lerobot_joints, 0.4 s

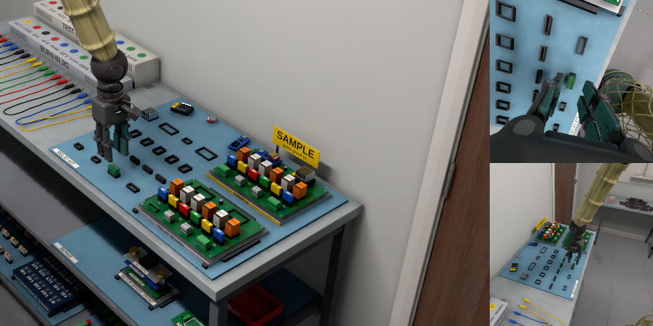R joints 139 -1 -7 120 14 -20 76, 625 -274 88, -1 -1 -100, -100 6 1, 35. Torso joints 701. Base. Camera -364 -1565 1147, 63 54 -56, 68 -73 6
{"j1.pos": 139.2, "j2.pos": -1.0, "j3.pos": -6.9, "j4.pos": 120.2, "j5.pos": 13.7, "j6.pos": -20.2, "j7.pos": 76.0, "grip.pos": 31, "t1.pos": 701.1, "forward.pos": 0.0, "left.pos": 0.0, "turn_left.pos": 0.0}

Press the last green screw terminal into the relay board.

{"j1.pos": 138.3, "j2.pos": -0.6, "j3.pos": -6.5, "j4.pos": 120.0, "j5.pos": 13.8, "j6.pos": -19.3, "j7.pos": 75.9, "grip.pos": 31, "t1.pos": 701.1, "forward.pos": 0.0, "left.pos": 0.0, "turn_left.pos": 0.0}
